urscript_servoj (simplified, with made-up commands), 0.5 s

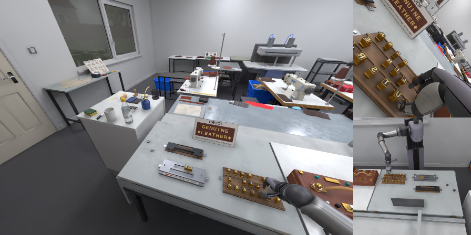R joints 100 99 58 112 -129 -43 50, 420 -416 60, 0 0 -100, 95 -32 0, 19, tips 12 17 105, 13 62 105, 5 36 62, -9 34 55. Torso joints 813. Base. Camera 138 -3 675, 83 0 -57, 0 -100 0
servoj([1.7525, 1.7343, 1.0190, 1.9536, -2.2493, -0.7451, 0.8706])
rq_move(195)
set_thumb([0.012, 0.017, 0.105])
set_index([0.013, 0.062, 0.105])
set_middle([0.005, 0.036, 0.062])
set_ring([-0.009, 0.034, 0.055])
set_torso([0.813])
set_base([0.000, 0.000, 0.0000])

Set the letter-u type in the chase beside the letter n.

servoj([1.7273, 1.6758, 0.9444, 1.9174, -2.3429, -0.6730, 0.9904])
rq_move(241)
set_thumb([0.012, 0.028, 0.105])
set_index([0.013, 0.052, 0.105])
set_base([0.000, 0.000, 0.0001])
